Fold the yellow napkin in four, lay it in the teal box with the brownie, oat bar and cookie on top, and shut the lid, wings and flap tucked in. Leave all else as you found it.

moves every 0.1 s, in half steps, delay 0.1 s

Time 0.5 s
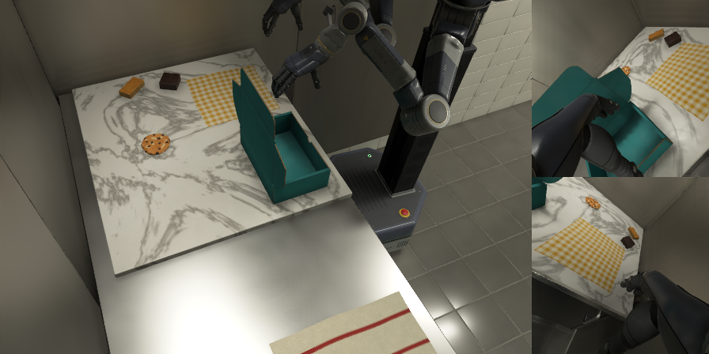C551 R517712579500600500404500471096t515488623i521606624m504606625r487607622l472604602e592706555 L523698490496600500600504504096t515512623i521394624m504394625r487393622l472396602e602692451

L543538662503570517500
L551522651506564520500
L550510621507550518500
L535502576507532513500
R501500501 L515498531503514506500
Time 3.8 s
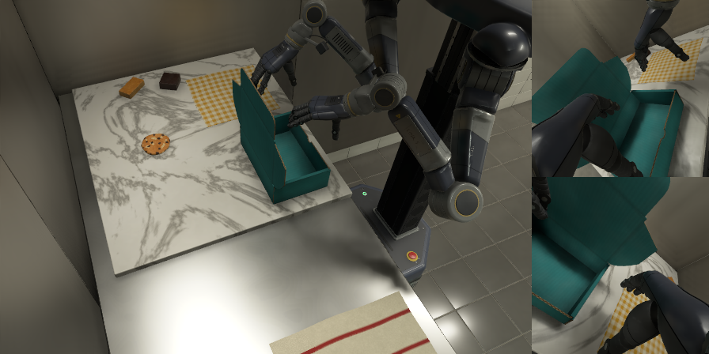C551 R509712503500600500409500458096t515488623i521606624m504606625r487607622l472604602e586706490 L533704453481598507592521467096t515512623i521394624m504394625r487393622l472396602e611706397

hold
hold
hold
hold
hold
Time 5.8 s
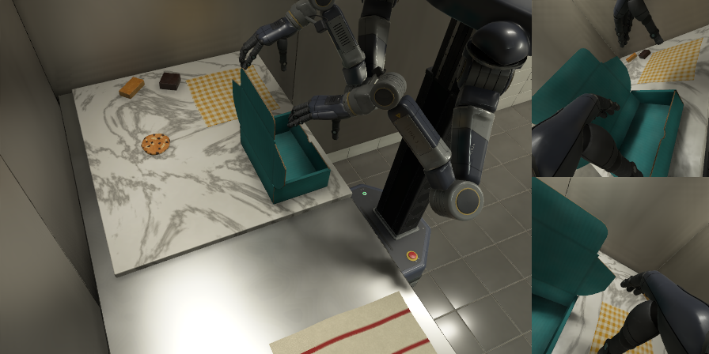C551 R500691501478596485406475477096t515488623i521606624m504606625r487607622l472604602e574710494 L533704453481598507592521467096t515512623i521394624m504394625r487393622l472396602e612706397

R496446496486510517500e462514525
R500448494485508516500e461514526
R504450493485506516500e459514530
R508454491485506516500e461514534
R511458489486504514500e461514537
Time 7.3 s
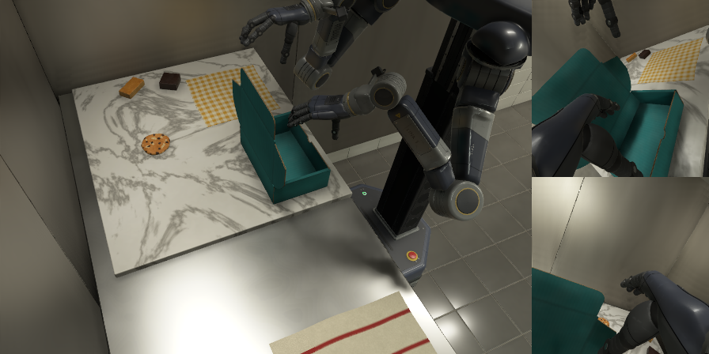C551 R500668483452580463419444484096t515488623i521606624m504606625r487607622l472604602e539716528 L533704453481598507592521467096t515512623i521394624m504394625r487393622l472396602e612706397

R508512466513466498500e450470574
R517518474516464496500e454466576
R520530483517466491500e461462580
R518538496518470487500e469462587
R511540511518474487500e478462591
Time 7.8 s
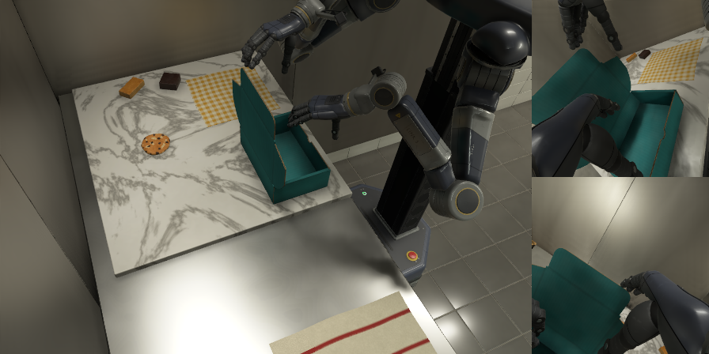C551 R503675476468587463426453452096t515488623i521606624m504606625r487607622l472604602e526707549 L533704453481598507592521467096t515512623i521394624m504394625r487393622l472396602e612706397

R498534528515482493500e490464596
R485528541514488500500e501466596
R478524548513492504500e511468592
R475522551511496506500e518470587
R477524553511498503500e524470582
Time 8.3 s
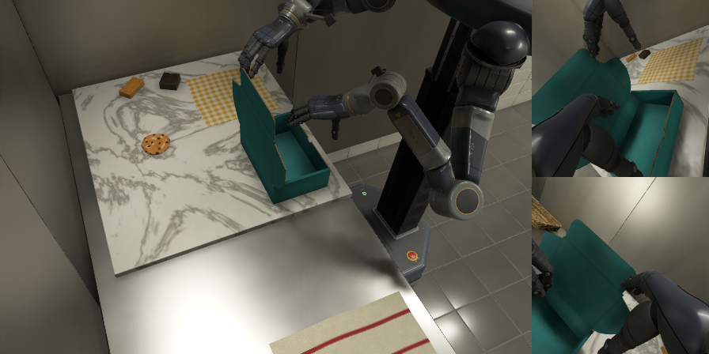C551 R500684486475593473432464437096t515488623i521606624m504606625r487607622l472604602e524697574 L533704453481598507592521467096t515512623i521394624m504394625r487393622l472396602e612706397

R481526554510498501500e531470577
R482528555508498500500e538470573
R485528555508500497500e539472566
R489528554507502496500e540474559
R494526552507502496500e540476553
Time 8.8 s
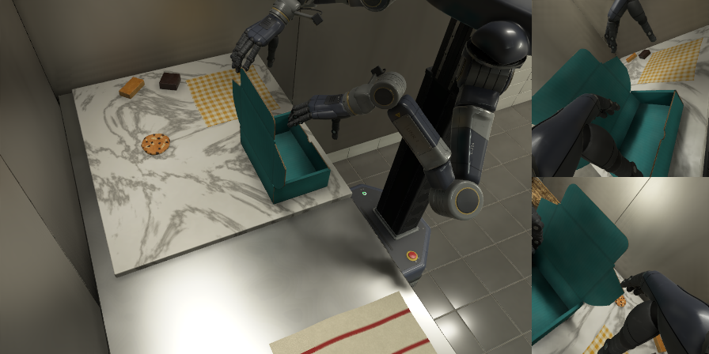C551 R494692501476595481432470433096t515488623i521606624m504606625r487607622l472604602e534689596 L533704453481598507592521467096t515512623i521394624m504394625r487393622l472396602e612706397

R495524551504504496500e542478546
R496524547503504494500e540476542
R499522544503504494500e539478538
R502520541503504494500e536482529
R503518537501504496500e534484525
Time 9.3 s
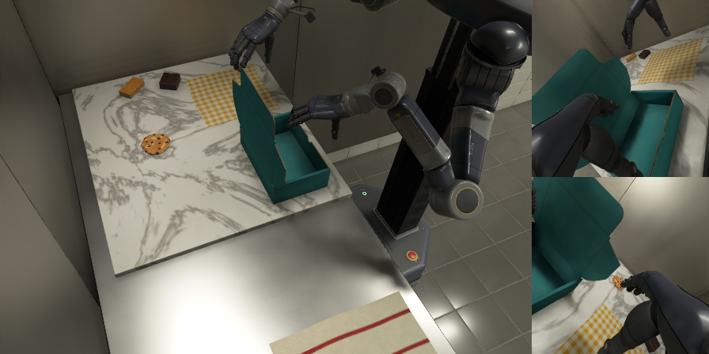C551 R493700515480597486429476434096t515488623i521606624m504606625r487607622l472604602e545683609 L533704453481598507592521467096t515512623i521394624m504394625r487393622l472396602e612706397

R503514531501504496500e529484522
R503512525501504496500e521488515
R502510521500504497500e519490513
R503506517500502497500e516492510
R503504511e510494507
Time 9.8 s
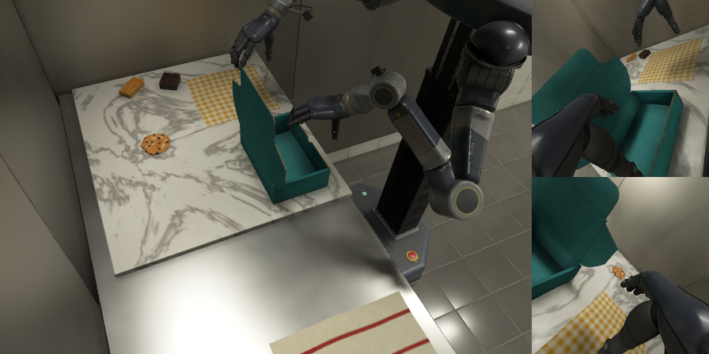C551 R493703522483598487425479437096t515488623i521606624m504606625r487607622l472604602e553680614 L533704453481598507592521467096t515512623i521394624m504394625r487393622l472396602e612706397

R503502506500502500500e504500501
Re501500501
R503498500500500500500
hold
hold
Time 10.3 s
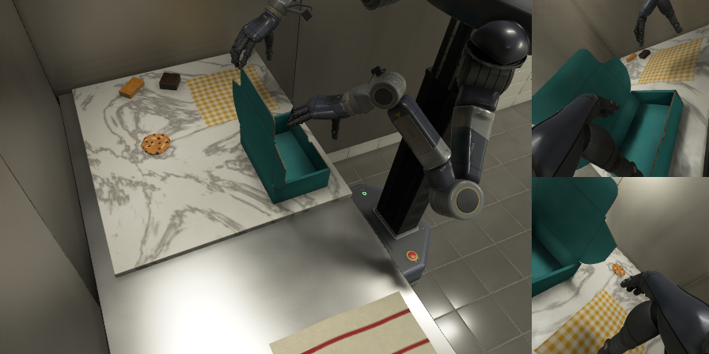C551 R493704524484598487425479437096t515488623i521606624m504606625r487607622l472604602e555679615 L533704453481598507592521467096t515512623i521394624m504394625r487393622l472396602e612706397

hold
hold
R504498499
hold
R504498499
hold
R503498500
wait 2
Li501500500r500511501l500502501
Li502500500m501500500r500542494l502524507
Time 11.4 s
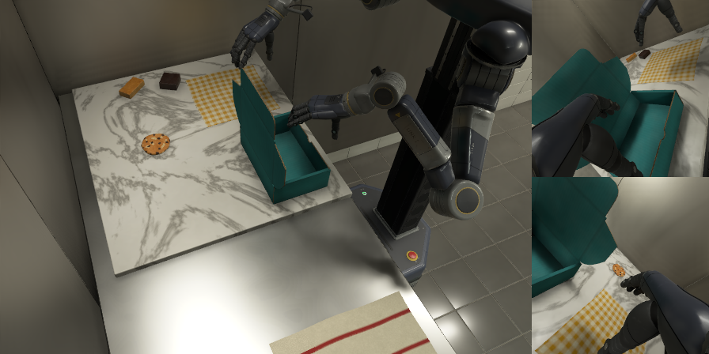C551 R494704523484598487425479437096t515488623i521606624m504606625r487607622l472604602e555679615 L533704453481598507592521467096t515512623i521394624m504394625r487393622l472396602e612706397

Li502500500m502500500r502563467l506554496
Lr503551448l507561468
Ll505539455
Ll501511465
Ll500499484
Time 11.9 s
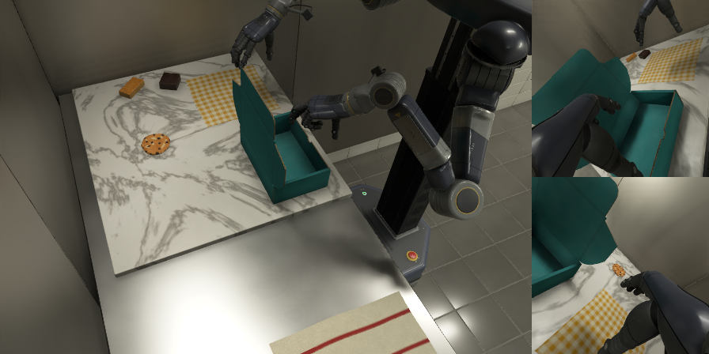C551 R494704523484598487425479437096t515488623i521606624m504606625r487607622l472604602e555679615 L533704453481598507592521467096t515512623i523394624m506394625r490461572l479463570e612706397

Lr500499495l500499494
hold
Ri501500500r500489501l500498501
Ri502500500m501500500r500458494l502476507
Ri502500500m502500500r502437467l506446496
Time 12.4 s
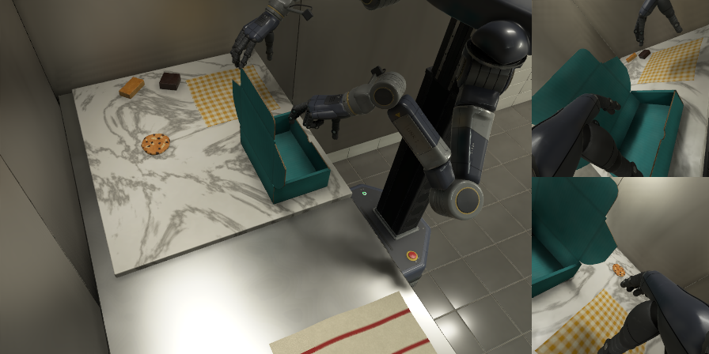C551 R494704523484598487425479437096t515488623i522605624m504606625r487599622l472602603e555679615 L533704453481598507592521467096t515512623i523394624m506394625r490460566l478461560e612706397

Rm502500500r503449447l507439468
Rr502477457l505461455
R503498500l501489465
Rr500500496l500501484
Rt500501500i501498501m500499500r500501495 Lt500499500i501502501m500501500
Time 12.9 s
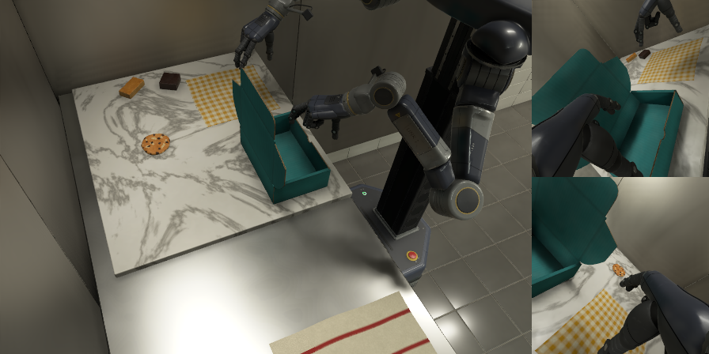C551 R494704523484598487425479437096t515488623i523606624m506606625r490540571l478538564e555679615 L533704453481598507592521467096t515512623i523394624m506394625r490460566l478461560e612706397

R497502500500496500500t500509501i501488501m500491500l501500497 L497500514499504499500t500491501i501512501m500509500
R487508502501488499500t500511501i500486501m500488500 L491502538497512497500t500488501i500514501m500512500
R475516503504480499500t500514501i500488500m500488500r500500499 L481506565496520496500t500486501i500512500m500512500l500500499
R463522503506474500500t500512500i500490499m500488500 L474508587496526496500t500489500i500510499m500512500
R459526502506468500500t500511500i500496500m500489500 L472508601494530494500t500489500i500504500m500511500
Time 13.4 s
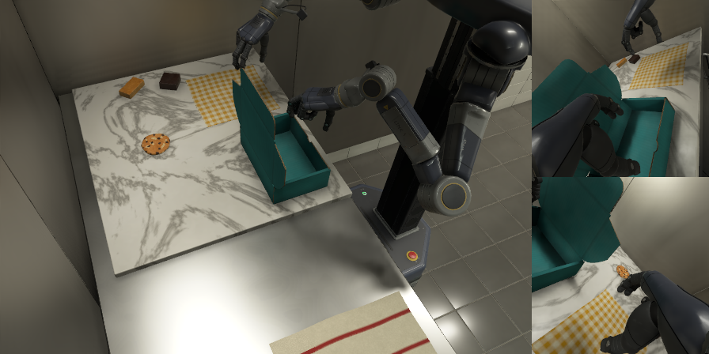C551 R490706524486598488432482429075t515501624i524590626m506593625r490540566l479539560e554678615 L530705463484599507588517456075t515498624i524410626m506407625r490460566l478461560e604704398

R459526502506468497500t500506500i500495500m500495500 L472508604494532494500t500494500i500505500m500505500e408464531
R459524505506468497500t500501500i500499500 L472506604494532494500t500498500i500501500m501500500e411462539
R460524503507466498500t500506500i500495500m500498500r500500499l500501499 L472508604494532494500t500493500i500505500m500502500r500500499e417466551
R459524502506466500500t499500500i500499500m500499500r500500499 L472508604496532496500t500501500i500501500m500501500r499500500e423468562
R458526501506468500500t500507500i500496500m500496500 L473508602494532494500t500493500i500504500m500505500r500500499e429470567
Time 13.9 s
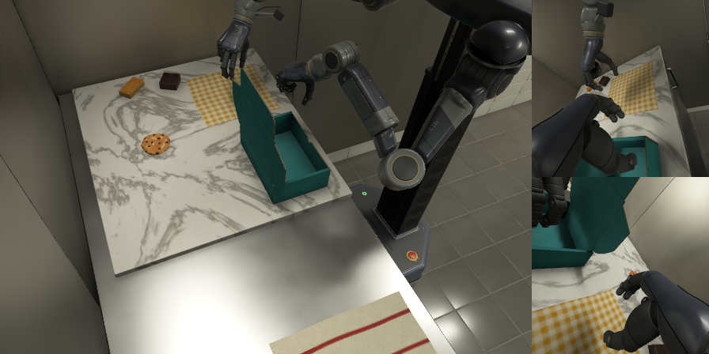C551 R478714525493599490457488410058t515511624i524583625m506585625r490540566l479539559e545679609 L521708492492600504572508431058t515488624i524417625m506415625r490460566l478461559e579694409

R459526502506468500500t500499500i500501500m500499500r500500501 L472508601496532493500t500502500i500499500m500501500r500500501e434470576
R459524502507466498500i500501500r500500501 L470510602497530494500i500499500m500501500e443470581
R459524502507466498500 L467516599497526497500i500499500
R459526502507468501500 L464526594497522497500
R459526502507468501500 L459538585497516497500
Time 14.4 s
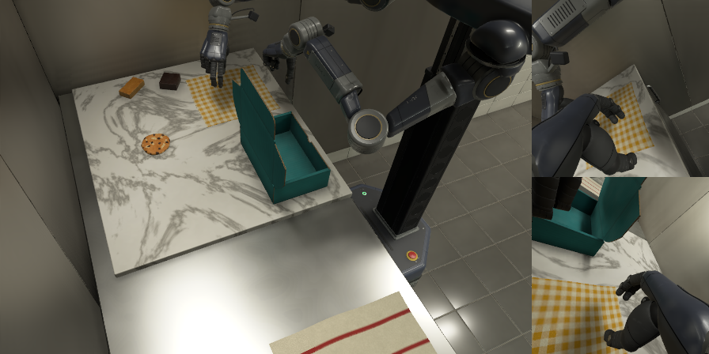C551 R464722526497600494490494401058t515511624i524584625m506584625r490540566l479540559e529680596 L511712523500600500548500412058t515490624i524417625m506417625r490460567l478461559e560685436

R460524500507466498500l500499501 L454550578499510499500r500500499
R459524499507468498500 L451558570
R460524500507470498500 L451562561
R467520502506474500500 L458554549
R477512500504482501500 L468540536500500503500
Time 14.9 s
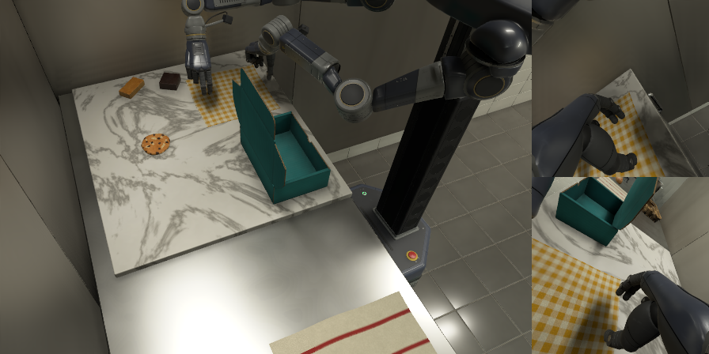C551 R454729526500600499517499402058t515511624i524584625m506584625r490540566l478539560e518677580 L499726541502600499544498410058t515490624i524417625m506417625r490460566l478461559e557684456

R490506502503490500500 L482524521
hold
hold
R504498499501500501500 L501498496
hold
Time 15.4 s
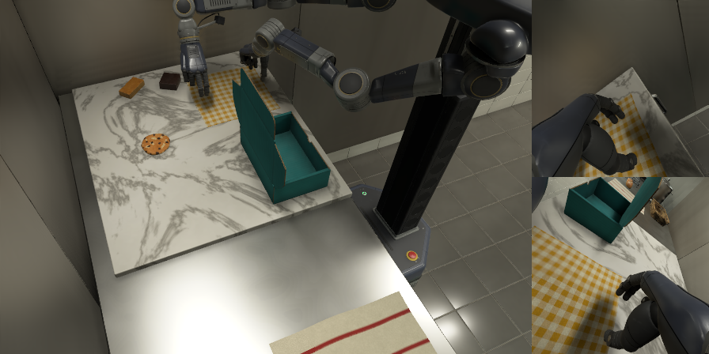C551 R451730526500600500524500403058t515511624i524584625m506584625r490540566l478539560e514675572 L496730546501600499544499410058t515490624i524417625m506417625r490460566l478461559e558683465

hold
R503508500 L501510499
R501524501 L501526499
R501538501 L503538500
R501542501 L501544499e504508510
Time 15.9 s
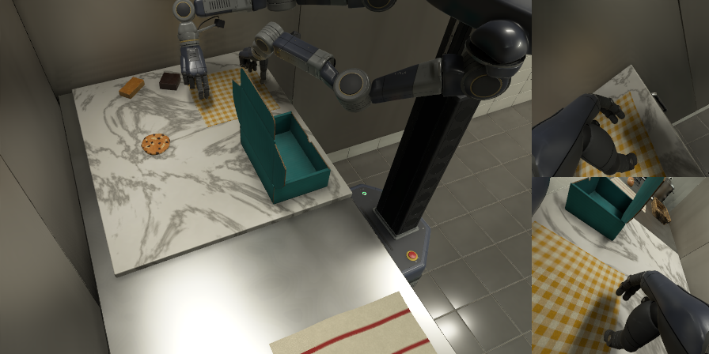C551 R450734527500600501524501403058t515511624i524584625m506584625r490540566l478539560e514676570 L495734546500600499544499410058t515490624i524417625m506417625r490460566l478461559e558684466

R503536500 L501538499
R504526501 L503524500
R506518500 L506516500
R506514500 L504516499
R504508499 L503512497
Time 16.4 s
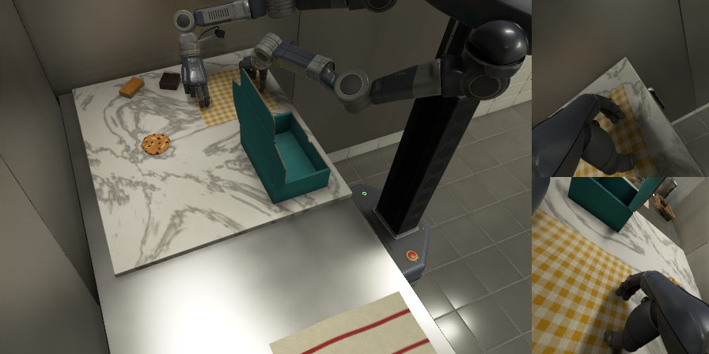C551 R450743527500600500524500403058t515511624i524584625m506583625r490540566l478539560e514680567 L495743546500600499544499410058t515490624i524417625m506417625r490460566l478461559e559686467

R504508499 Li500499500
hold
Rm501501501
Ri500499500m501500501 Lt500499500i500501501m500500501
Rt500505500i500495500m500496500 Lt500495500i500505500m500504500
R504506501m500495500 L504508496m500505500
Ri500495500 L504506496t500495500i500505500m500505500
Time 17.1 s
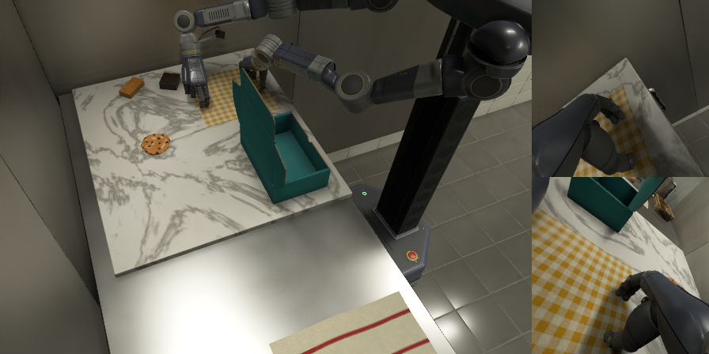C551 R450743527500600500524500403057t515510624i524582625m506582625r490540566l478539560e514680566 L495743546500600500544500410056t515489624i524418626m506418625r490460566l478461559e560687468

R503504503t500505500i500495500m500496500 Lt500495500i500505500m500505500
Ri500495500m500496500 Li500505500m500505500
Rt500505500i500495500m500496500 L504508496t500496500i500505500m500505500
Ri500495500m500496500 Lt500496500i500505500m500504500
Rt500505500i500495500m500496500 Lt500495500i500505500m500504500
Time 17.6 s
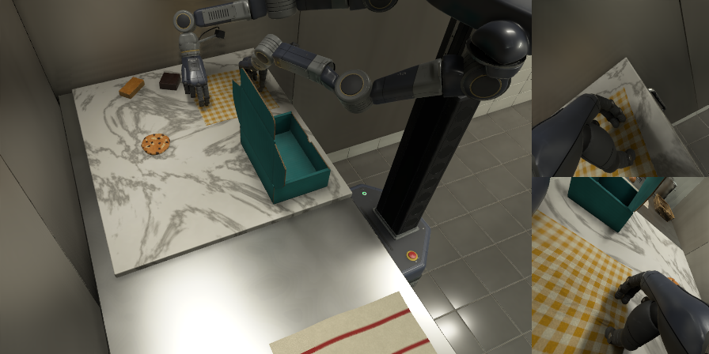C551 R450743527500600500524500403043t515516624i524575625m506574625r490540566l478539560e514680566 L495743546500600500544500410043t515484625i524425625m506427625r490460566l478461559e560686468

Rt500505500i500495500m500496500 L504506496t500495500i500505500m500505500
Ri500496500m500496500 Lt500495500i500504500
Rt500505500i500496500m500496501 Lt500494500i500504500m500505500
Rt500505500i500496500m500496501 Li500504500m500505500
Rt500505500i500496500m500496500 L504508499500502500500t500493499i500504500m500505500
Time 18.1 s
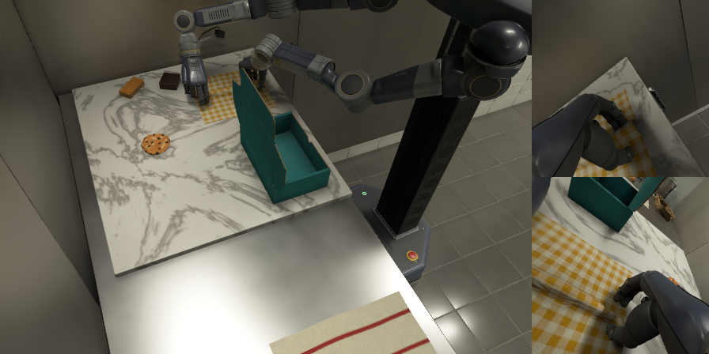C551 R450743527500600501524501403034t515520625i524569625m506569625r490540566l478539560e514680566 L495743546500600499544499410033t515480625i524431625m506432625r490460566l478461559e560686468

Rt499505500i500496500m500495500 L504508499t500493499i500504500m500505500
Rt499505500i500496500m500495500 Li500504500m500505500
Rt499506500i500496500m500495500 Lt500494500i500504500m500505500
R504506499t499506499i500496500m500495500 Li500504500m500505500
Rt499507499i500496500m500495500 Lt500495500i500504500m500505500
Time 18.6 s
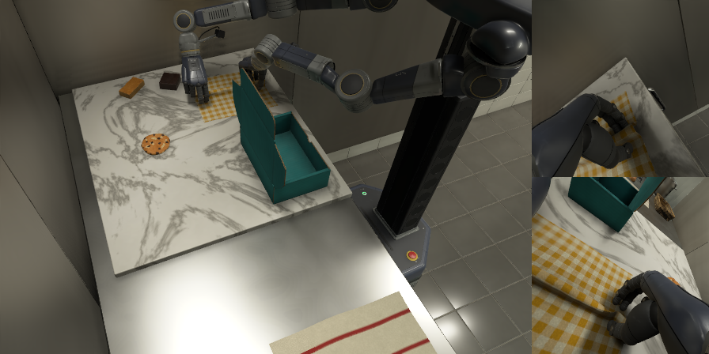C551 R450743527500600501524501403022t516525625i524563625m506561625r490540566l478539560e514680566 L495743546500600500543500410020t515474624i523438625m506440625r490460566l478461559e560686468

R504504499i500496500m500495500 Lt500494500i500504500m500505500
Rt500504500i500496500m500496500 L504506499t500493500i500504501m500505500
Rt500504500i500496500m500496500 Lt500493499i500504500m500505500
R503506503t500504500i500496500m500496500 L503508500t500491499i500505500m500505500
Rt500504500i500496500m500496500 Lt500492499i500506500m500505500
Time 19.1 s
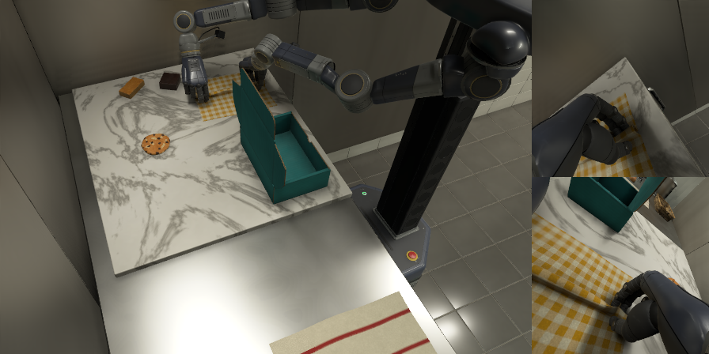C551 R450743527500600501524501403008t515532624i524556625m506554625r490540566l478539560e514680566 L495743546500600499543499410009t515469625i523444626m506448625r490460566l478461559e560686468

Rt500505500i500496500m500496500 Lm500504500
Rt500505500i500496500m500496500 Lt500493500i500506499
Rt500506500i500496500m500496500 Lt501493500
R504506499t500507500i500495500 Lt501492499
Rt500506498i499498499m500498499 Lm500503498
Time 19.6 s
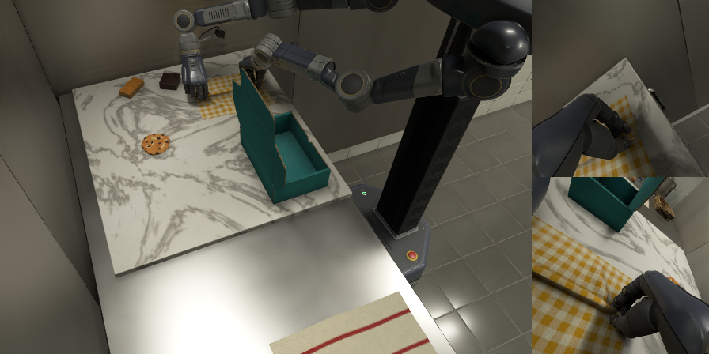C551 R450743527500600501524501403000t515535625i524551626m506549626r490540566l478539560e514680566 L495743546500600500543500410000t514465626i524451625m506451626r490460566l478461559e560686468

Rt500513496i498495498m499494497r500500498l501501498 Lt501487496i499505498m500506497r500500499l501500499
R504506499t501519494i498493498m499492496r500500497 Lt502482494i498507497m499508496r500500497l501499497
Rt501521494i498493498m499491496l501500497 Lt502480493i497508497m499509495
Rr500500497l501500497 Lt502480493r500500497l501500497
Rr500500497 Lr500500497l500500498
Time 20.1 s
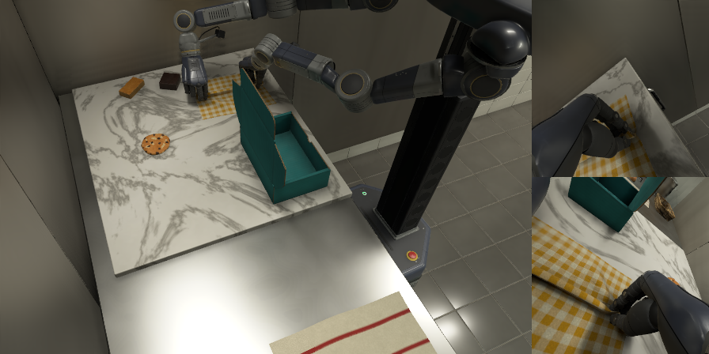C551 R450742527500600501524501403000t515536625i524549625m507548626r490540564l479539558e514680566 L495743546500600499543500410000t514464626i524452625m507451626r490460563l479460557e560686468

Rt501520493r500500497l500500498 Ll500500498
Rr500500497l500500498 L506508497r500500497l500500498
Rl500500498 Ll500499498
Rr500501497l500501498 Lr500499497l500499498
Rl500501498 Ll500499498
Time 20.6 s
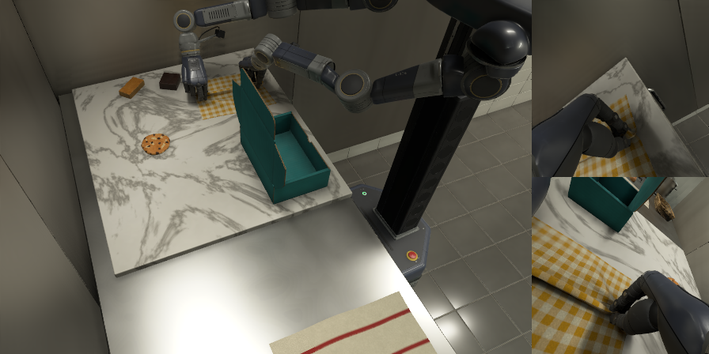C551 R450742527500600501524501403000t515536626i524548625m507548626r490540560l479539554e514680566 L495743546500600500543500410000t515464626i524452625m508451626r490460560l479460554e560686468

Rr500501498l500501498 Lr500499498
Rr500501498 Ll500499499
Rl500501499 Lr499499499l500499499
R506496503r499501499 L503498497
R506480506r499501499 L500482497r500499499
R506466506r500502499 L499466499r500499499
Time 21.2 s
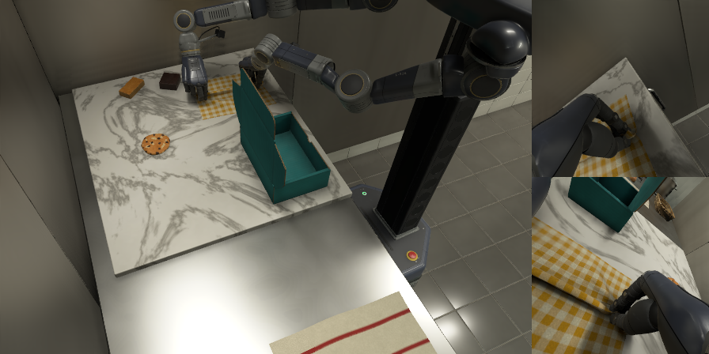C551 R450742527500600501524501403000t515536626i524548625m507548626r490542556l478541551e514680567 L495743546500600499543499410000t515464626i524452625m508451626r490458557l478458551e560686468

R509460506499502501500 L501460499500498500500
R510470504 L503470497
Lr500499500
hold
hold
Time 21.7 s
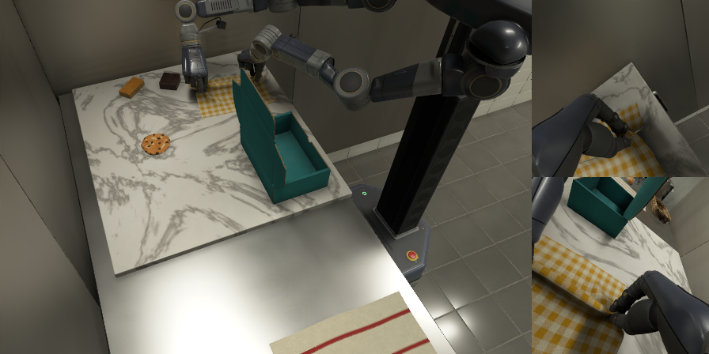C551 R451735529499600500523500403000t515536626i523548625m507548626r490543556l478541551e515678572 L494736546500600499544499410000t515464626i524452625m508451626r490457556l478458551e558684467

hold
hold
hold
R506496500 L507498496
hold
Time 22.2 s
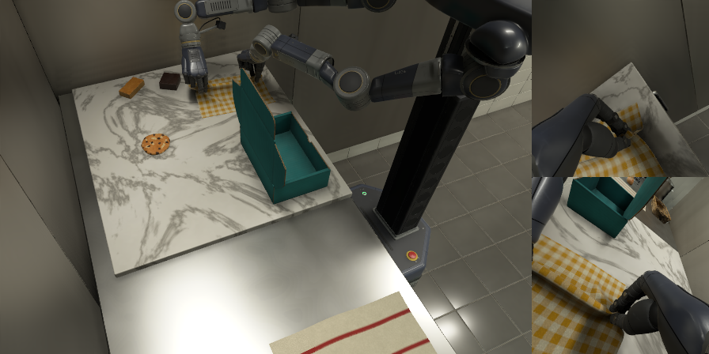C551 R451736529500600500523500403000t515536626i523548625m507548626r490543556l478541551e515678572 L494736546501600499544499410000t515464626i524452625m508451626r490457556l478458551e558684467

hold
hold
R503476506503500500500 L501476504
R500450511506498500500 L499450513
R497430514509498503500 L495430520
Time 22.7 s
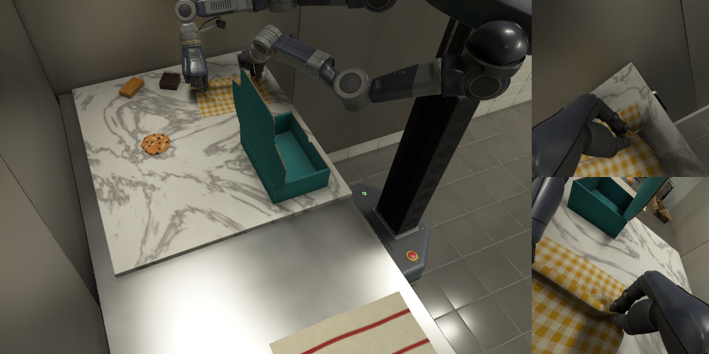C551 R451732530500600502523502403000t515536626i523548625m507548626r490543556l478541551e514676573 L494732546501600499544499410000t515464626i524452625m508451626r490457556l478458551e558681468

R495420517509498503500 L493420524500498500500
R495416520510498501500e486442489 L492414526
R496428518510498501500 L495426523
R497476511504498501500 L497474514
R503528500499498499500 L501524504
